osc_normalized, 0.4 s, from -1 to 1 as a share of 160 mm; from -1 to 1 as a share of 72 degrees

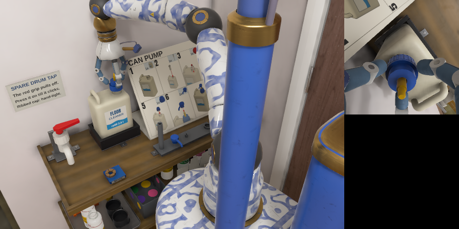R 603 -10 226, -3 -1 -100, -26 96 0, 43, tips 0 -29 147, 26 15 146, -26 15 147. Base. Camera -275 437 781, 64 -50 -59, -63 -77 -3

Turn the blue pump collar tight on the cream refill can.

[0.000, 0.000, 0.000, 0.009, -0.007, 0.575, 0.39, 0.000, 0.000, 0.000, 0.000, 0.000, 0.000, 0.000, 0.000, 0.000, 0.000, 0.000, 0.000]
